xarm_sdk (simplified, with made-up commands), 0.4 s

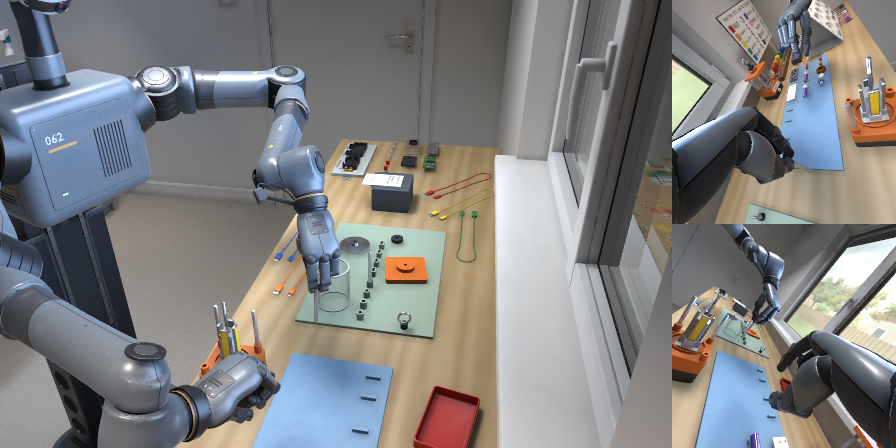R 694 -183 177, 4 49 -87, 8 86 50, 18, tips 17 23 123, 26 70 125, 6 44 75, -13 40 67. L 599 95 174, -1 1 -100, -79 61 1, 0, tips 17 -38 123, 24 -52 124, 6 -53 125, -13 -42 58. Base. Camera 1133 -595 797, -50 71 -49, 83 56 -3
right.set_servo_cartesian([694.0, -182.8, 177.5, 150.3, -0.4, 174.7])
right.set_gripper_position(159)
right.move_thumb(17.1, 22.5, 123.4)
right.move_index(25.6, 70.2, 124.8)
right.move_middle(5.6, 43.7, 75.0)
right.move_ring(-13.1, 40.1, 66.6)
left.set_servo_cartesian([598.8, 95.5, 174.1, 179.3, -0.1, -127.9])
left.set_gripper_position(0)
left.move_thumb(16.9, -38.1, 123.0)
left.move_index(23.9, -52.0, 124.2)
left.move_middle(5.6, -52.5, 124.8)
left.move_ring(-13.4, -41.9, 58.4)
base.move(0.0, 0.0, 0.0)

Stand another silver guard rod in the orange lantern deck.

right.set_servo_cartesian([693.8, -182.8, 177.6, 150.2, -0.4, 174.7])
right.set_gripper_position(158)
right.move_thumb(17.1, 22.7, 123.4)
right.move_index(25.6, 70.4, 124.8)
right.move_middle(5.6, 43.7, 75.6)
right.move_ring(-13.1, 40.1, 67.1)
left.set_servo_cartesian([597.4, 0.3, 185.6, 179.4, -0.4, -146.3])
left.set_gripper_position(1)
left.move_thumb(17.0, -43.3, 121.3)
left.move_index(24.0, -49.2, 123.2)
left.move_middle(5.6, -49.3, 122.6)
left.move_ring(-13.3, -41.9, 58.3)
base.move(0.0, 0.1, 0.0)
